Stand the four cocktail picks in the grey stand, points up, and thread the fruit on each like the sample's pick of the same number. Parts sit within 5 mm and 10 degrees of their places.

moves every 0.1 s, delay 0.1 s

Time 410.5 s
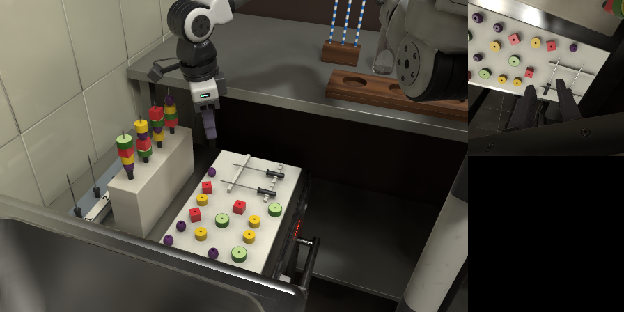C536 R490617432512599502481500598028e557532475

R527526502501514487500
R526526502500514487500
R526526502499514487500
R526526502499514487500
R525527502498514487500e500519504
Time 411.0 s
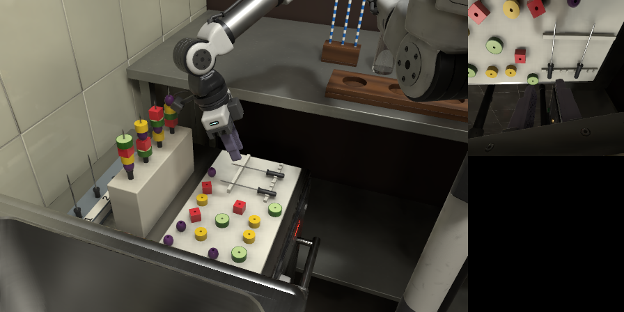C536 R506633433538592495511501599028e555539476

R526530502497514487500e501522504
R524532502497513488500e502524504
R516532501498509492500
R508528500499504497500
R503517500500501499500
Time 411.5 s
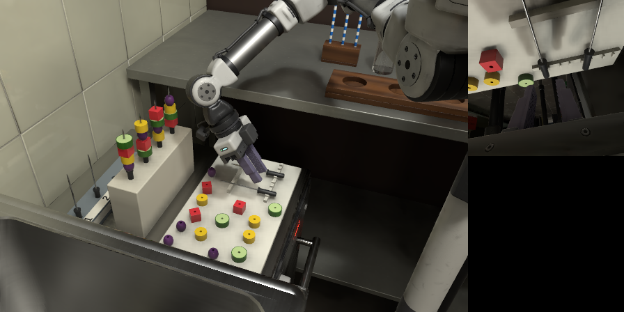C536 R519649434554582480534500594028e555552478

hold
hold
hold
R499509500
R498517500
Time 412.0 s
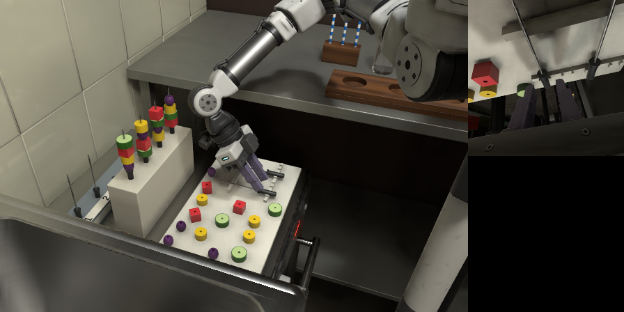C536 R519654434555581480535500594028e554555478

R499515500
R499508500500500501500
hold
hold
R500500500500500500472
hold
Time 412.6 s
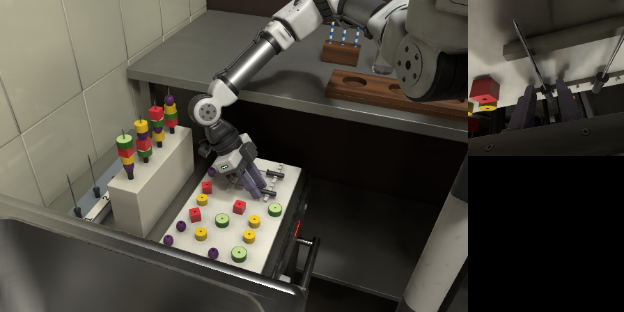C536 R519659434554581479535500594028e553559478

hold
hold
hold
hold
R500497501
R499485501500500501500
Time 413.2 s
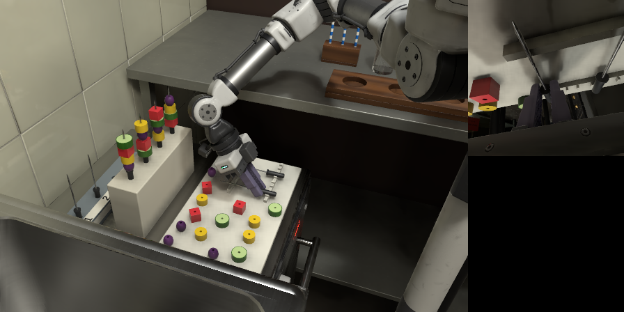C536 R519659434554581479535500594013e553559478

R496473500501498502500e502477500
R488467501502493506500
R480466502503489510500
R477467503503487512500
R476468503502487513500e503473496
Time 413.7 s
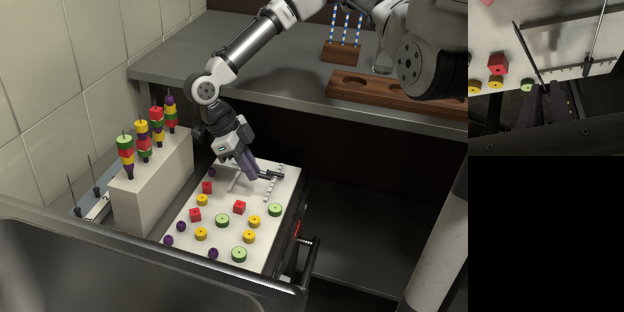C536 R514646435548587487526500597013e554548478

R475468503501487513500e505474496
R475468503501487513500
R476468502500487514500
R476468502500486514500
R476469503499486513500e512485498
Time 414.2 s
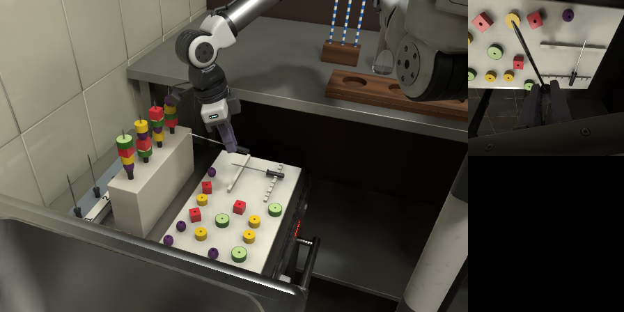C536 R500628436527596499501501600013e558535476

R475469503498487513500e515496502
R475468502498487513500e516509506
R475468502497487513500e515508505
R475469502496487513500
R474470502496487513500
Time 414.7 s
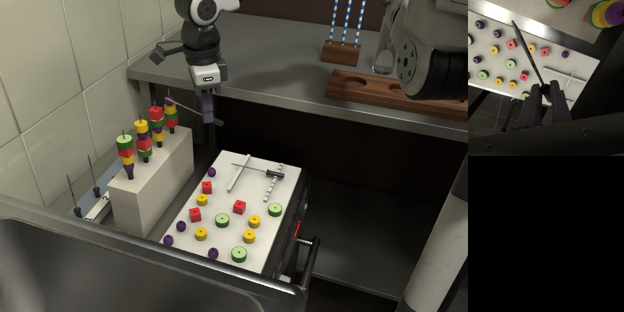C536 R487610438502600500475501597013e566534477

R473472502495487513500
R472475502494487512500
R471478503494487512500e501512503
R470481502494487512500e497515503
R468485502493487512500e493519503
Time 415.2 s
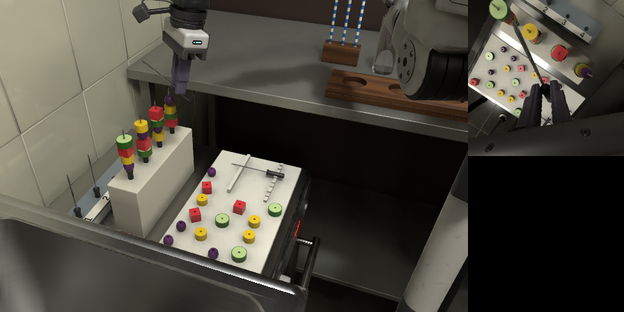C536 R472595440480597488452501588013e569539478

R466489502492487511500e487522502
R464492502491487511500e483525501
R463495502491487511500
R463499502491487510500
R463502502490487509500
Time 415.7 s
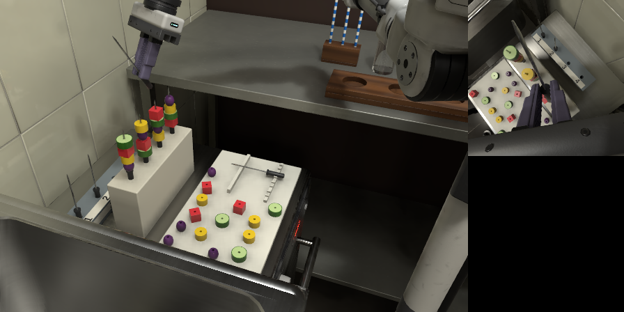C536 R454589441466588467431501573013e561551479

R464508502490487509500
R467516502490487509500
R472528501490488508500e475532489
R478540501490489507500e477535487
R486548500492491505500e485536487
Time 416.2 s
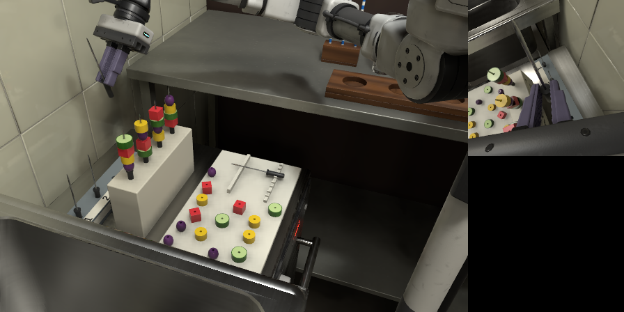C536 R436596442464574443415501553013e545569475

R494552500494493504500e491535488
R499553500495494503500e494533488
R500553500495495502500e493529487
R500553499495495502500e490526486
R500551500495495502500e488524484
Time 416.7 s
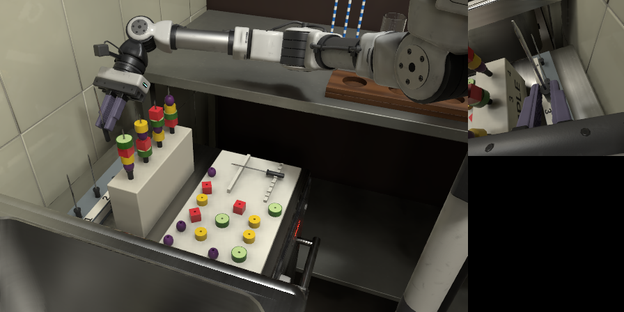C536 R432624442468563429409500541013e539587468

R500543500497496501500e488519484
R500532500499498501500e491512489
R500518500
hold
hold
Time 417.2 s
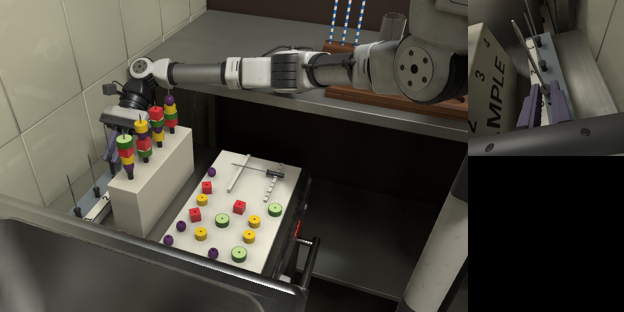C536 R432645442471558424406500535013e534596461

hold
hold
R500503500
R500506499
R500509499499500500500
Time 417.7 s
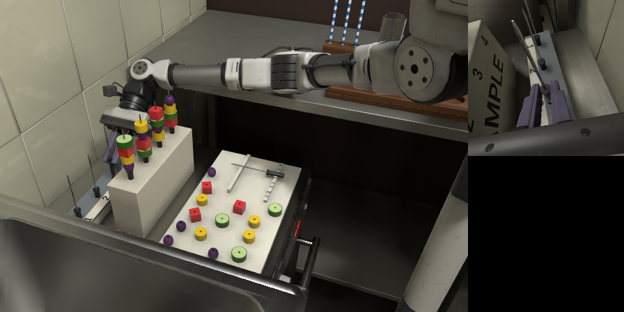C536 R432646442471558424407500535013e534596461

R500510500
R500512500
R500513500
R500510500
R500505500500500500515
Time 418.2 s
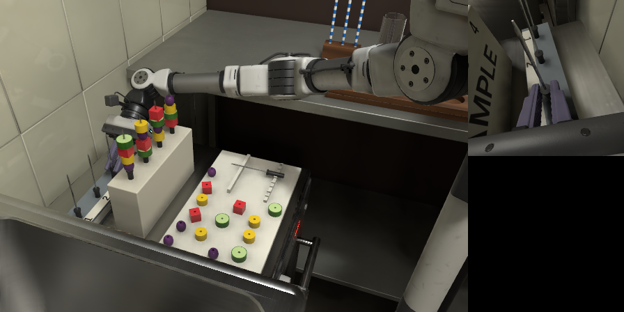C536 R432652442471558423406500535013e533599459

R500502500
R500501500
hold
hold
hold
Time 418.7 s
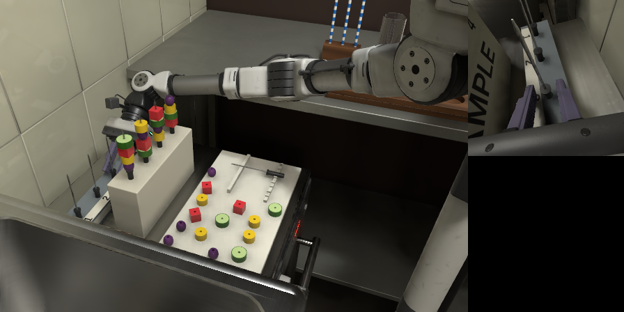C536 R432653442471558423406500535028e532599458

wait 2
R500485500
R500470500501500500500e508488512
R500457501503502499500e512481518
R500451500504503497500e513477518
R501448500505504497500e511476517
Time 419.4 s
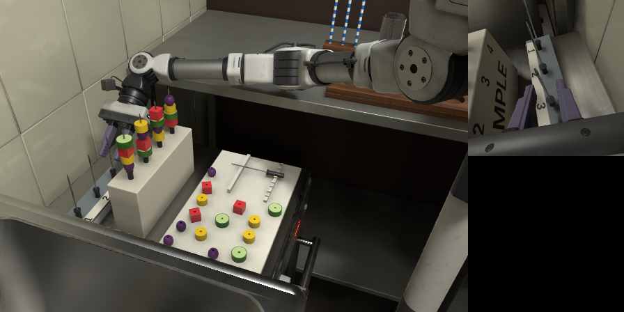C536 R432638442470560426407500537028e536595463

R501447500506504497500e509473515
R501447501506504497500e506468514
R502448501506505496500e504467512
R508450502507507495500e509465513
R515454502509508494500e516461514
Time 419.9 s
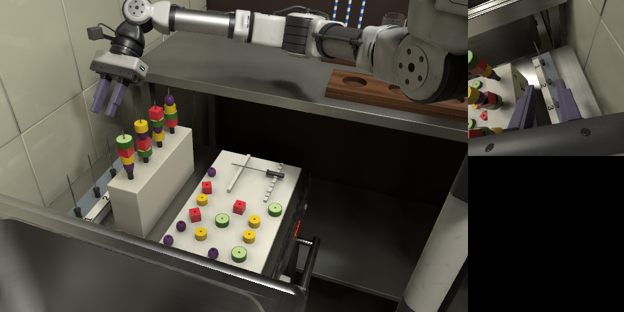C536 R433610442469570436411502546028e540579471

R524463503511509492500
R531474504511510491500
R535485505511510490500
R537493505511510489500
R539498505510511488500e526472506
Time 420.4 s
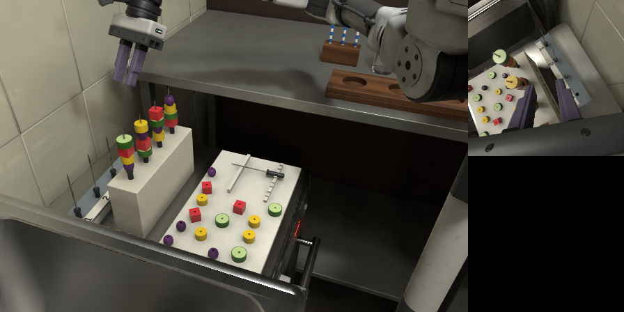C536 R448594444472586458422504562028e552560478

R539501505510511488500e525472504
R538504505509510488500e519473501
R536507505508510487500
R534509505508511487500
R534512504508511487500
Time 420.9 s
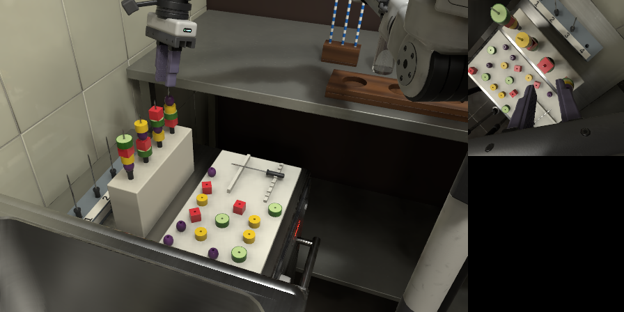C536 R468596447486597478438508578028e564546479

R532515504507511486500
R530517503506511486500
R528519503506511486500e499490498
R527521503505511485500e497490498
R526523502504511485500
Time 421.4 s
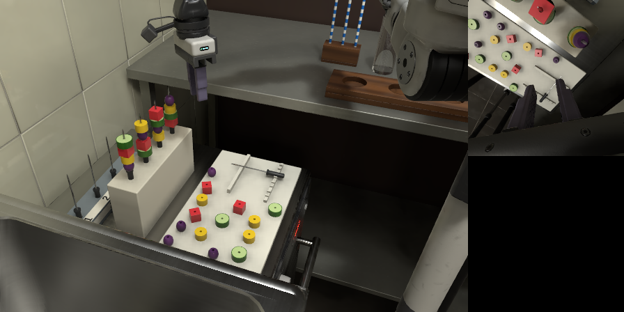C536 R485605448508599491458511590028e567539478

R525524502504511486500
R525525503504511486500
R525524503503511485500
R525524502502512485500e492506500
R524524502502512485500e492507500
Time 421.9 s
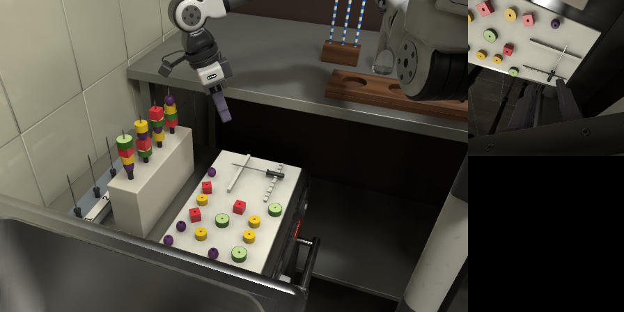C536 R498617449531595493480514597028e563540478

R524524502501512485500e493511501
R524524502500511486500
R524524502500511486500
R524524502499512486500
R524524502499512486500
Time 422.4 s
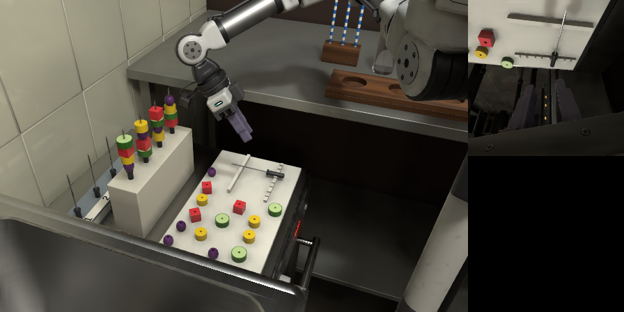C536 R512632450555581483508515599028e560546479

R524524501498512486500e497520501
R523527502498512486500e499522501
R522530502498511487500e498525501
R515531501498507491500
R507528500499504496500
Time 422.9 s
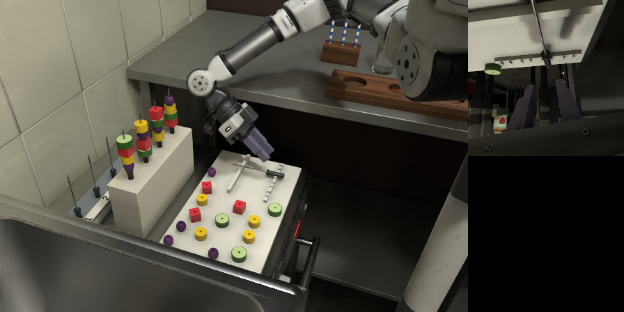C536 R525647451569564466533514593028e560559479

R502516500500501499500
hold
hold
R499510500
R499518500
